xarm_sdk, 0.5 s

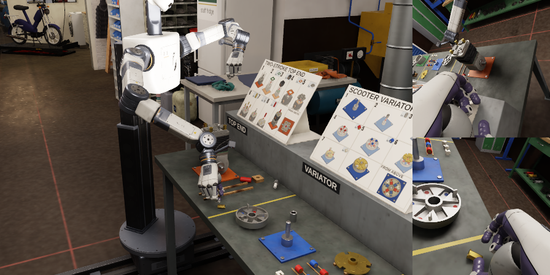R 631 -526 36, 34 7 -94, 19 -98 0, 13, tips 17 26 106, 17 66 107, 6 43 74, -10 41 66, -22 39 59. L 397 153 322, -1 0 -100, -7 100 0, 15, tips 17 -26 106, 17 -68 107, 7 -43 74, -10 -40 66, -22 -40 59. Base. Camera 1137 -1717 787, -40 84 -36, 91 43 -1
right.set_servo_cartesian([631.1, -525.8, 36.2, 179.9, -20.3, 11.2])
right.set_gripper_position(117)
right.move_thumb(16.7, 26.5, 106.3)
right.move_index(17.4, 66.0, 107.4)
right.move_middle(5.8, 43.3, 73.8)
right.move_ring(-9.8, 40.7, 65.8)
right.move_little(-21.5, 39.4, 59.2)
left.set_servo_cartesian([396.6, 153.1, 321.8, 180.0, -0.3, -175.8])
left.set_gripper_position(130)
left.move_thumb(16.6, -26.1, 106.3)
left.move_index(17.1, -68.2, 107.3)
left.move_middle(6.5, -43.3, 73.9)
left.move_ring(-9.5, -40.0, 66.1)
left.move_little(-21.6, -39.5, 59.2)
base.move(0.0, 0.0, 0.0)

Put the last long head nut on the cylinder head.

right.set_servo_cartesian([629.9, -526.5, 14.8, 179.9, -20.1, 11.3])
right.set_gripper_position(116)
right.move_thumb(16.7, 26.3, 106.4)
right.move_index(17.4, 67.0, 107.4)
right.move_middle(5.5, 43.4, 74.1)
right.move_ring(-9.9, 41.0, 66.0)
right.move_little(-21.4, 39.5, 59.2)
left.set_servo_cartesian([396.5, 153.1, 321.7, 180.0, -0.3, -175.8])
left.set_gripper_position(129)
left.move_thumb(16.6, -25.9, 106.3)
left.move_index(16.8, -68.2, 107.2)
left.move_middle(6.5, -43.4, 73.7)
left.move_ring(-9.6, -40.1, 66.1)
left.move_little(-21.4, -39.5, 58.8)
